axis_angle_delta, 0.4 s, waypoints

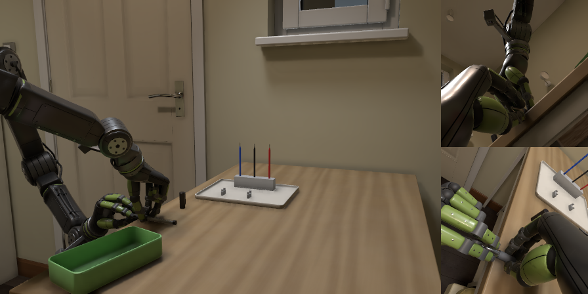R 526 113 14, -1 0 -100, 24 97 0, 5, tips 13 34 124, 22 54 125, 4 55 124, -11 43 56, -22 42 51. L 487 116 5, 99 -16 0, 4 20 -98, 1, tips 14 -39 125, 24 -54 125, 6 -55 125, -10 -42 58, -21 -41 52. Base. Camera 929 -666 317, -27 95 -17, 96 27 -2

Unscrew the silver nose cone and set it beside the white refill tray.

right position: -0.3 -0.2 -1.0; rotation: -0.43 0.78 0.46 0.6; gripper: 0.0; thumb: 0.6 3.2 -1.4; index: -0.1 -1.6 -0.6; middle: 0.1 -1.1 -0.5; ring: 0.0 0.0 0.0; little: 0.0 0.0 0.0
left position: 0.1 -0.2 0.2; rotation: -0.99 0.16 0.00 45.4; gripper: 0.0; thumb: 0.1 -0.9 -0.2; index: -0.1 0.3 -0.1; middle: 0.1 0.4 -0.1; ring: 0.0 0.0 0.0; little: 0.0 0.0 0.0
base: 0.0 0.0 0.0
